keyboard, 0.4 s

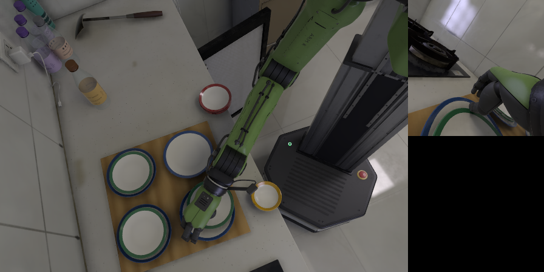R -111 802 83, -28 88 -38, -53 -47 -70, 20, tips 15 30 124, 24 66 126, 6 66 125, -10 40 66. Base. Camera 1254, -10 90 42, 99 11 0

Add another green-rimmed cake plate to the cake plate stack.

> d13 r34 w29 k1 q1 j1 z4 thumb 0 -1 0
